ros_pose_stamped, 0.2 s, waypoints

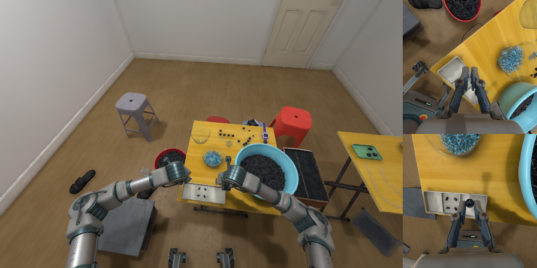R 535 -95 111, 24 15 -96, -6 -98 -17, 17. L 565 79 127, 33 -7 -94, 67 -68 29, 5. Base. Head 0 52. Camera 256 0 868, 62 0 -79, 0 -100 0
right_pose: {position: {x: 0.5351, y: -0.0953, z: 0.1112}, orientation: {x: -0.989, y: 0.038, z: -0.119, w: 0.082}}
right_gripper: {position: 0.0175}
left_pose: {position: {x: 0.5650, y: 0.0791, z: 0.1268}, orientation: {x: 0.907, y: 0.384, z: 0.142, w: 0.100}}
left_gripper: {position: 0.0052}
base: {forward: 0.0000, left: 0.0000, turn_left: 0.000}
head: {pan: -0.001, tilt: 0.901}

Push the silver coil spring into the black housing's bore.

right_pose: {position: {x: 0.5457, y: -0.0909, z: 0.1270}, orientation: {x: -0.980, y: 0.012, z: -0.162, w: 0.117}}
right_gripper: {position: 0.0000}
left_pose: {position: {x: 0.5738, y: 0.0860, z: 0.1472}, orientation: {x: 0.919, y: 0.322, z: 0.184, w: 0.135}}
left_gripper: {position: 0.0000}
